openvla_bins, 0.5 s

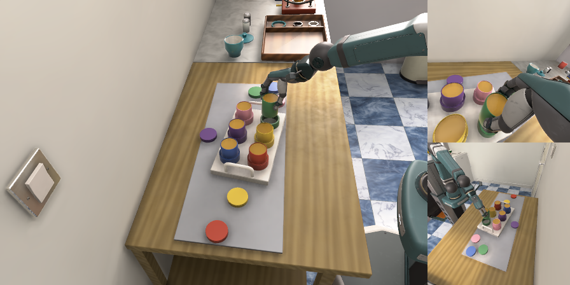R 186 -136 1028, -21 78 58, -47 -61 64, 48, tips 16 15 124, 21 78 125, 4 78 126. Base. Camera 806, -10 -69 -72

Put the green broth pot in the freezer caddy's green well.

130 134 140 128 129 129 88 128 128 128 128 128 128 128 128 128 128 128 128
